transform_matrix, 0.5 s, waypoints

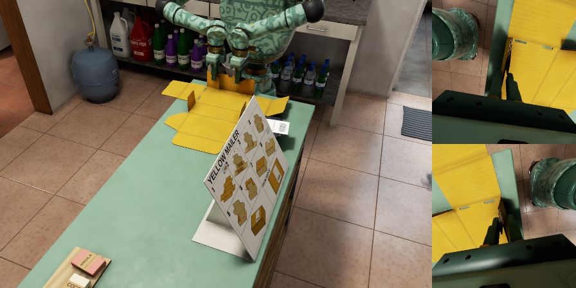R 442 -68 62, 5 0 -100, -100 -1 -5, 19. L 440 40 68, 6 0 -100, 100 0 6, 11. Base. Camera 1843 490 950, -71 -28 -65, -37 93 1
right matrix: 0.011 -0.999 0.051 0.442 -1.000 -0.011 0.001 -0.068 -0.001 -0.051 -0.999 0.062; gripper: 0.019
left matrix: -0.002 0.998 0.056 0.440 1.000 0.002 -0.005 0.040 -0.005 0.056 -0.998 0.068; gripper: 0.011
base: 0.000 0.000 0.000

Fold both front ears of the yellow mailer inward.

right matrix: 0.013 -0.999 0.050 0.439 -1.000 -0.013 0.005 -0.060 -0.004 -0.050 -0.999 0.062; gripper: 0.000
left matrix: -0.002 0.999 0.053 0.441 1.000 0.002 -0.008 0.040 -0.008 0.053 -0.999 0.068; gripper: 0.000
